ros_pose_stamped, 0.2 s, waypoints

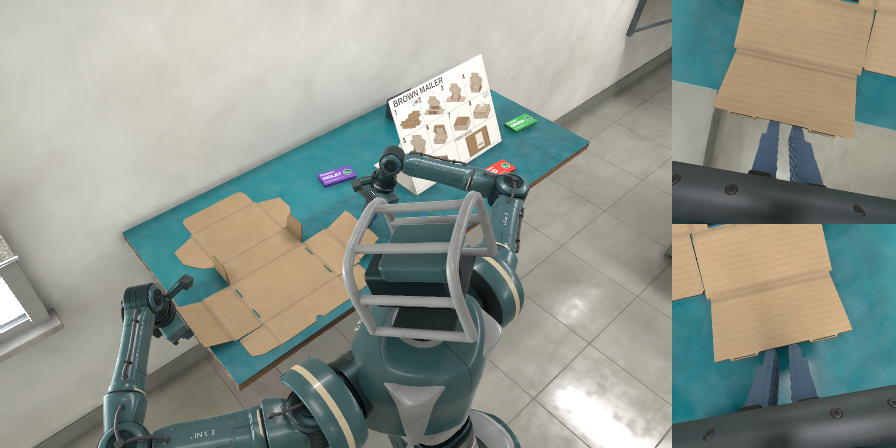R 477 -279 47, 9 30 -95, 100 -1 9, 12. L 471 289 46, 10 -31 -95, -99 -1 -10, 12. Base. Camera -300 463 1128, 54 -44 -71, -63 -78 0
right_pose: {position: {x: 0.4767, y: -0.2786, z: 0.0471}, orientation: {x: -0.695, y: -0.701, z: -0.141, w: 0.076}}
right_gripper: {position: 0.0124}
left_pose: {position: {x: 0.4713, y: 0.2891, z: 0.0464}, orientation: {x: 0.696, y: -0.699, z: 0.145, w: 0.074}}
left_gripper: {position: 0.0123}
base: {forward: 0.0000, left: 0.0000, turn_left: 0.000}

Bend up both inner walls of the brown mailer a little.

right_pose: {position: {x: 0.4783, y: -0.2590, z: 0.0758}, orientation: {x: -0.691, y: -0.702, z: -0.131, w: 0.109}}
right_gripper: {position: 0.0123}
left_pose: {position: {x: 0.4726, y: 0.2698, z: 0.0751}, orientation: {x: 0.695, y: -0.698, z: 0.133, w: 0.106}}
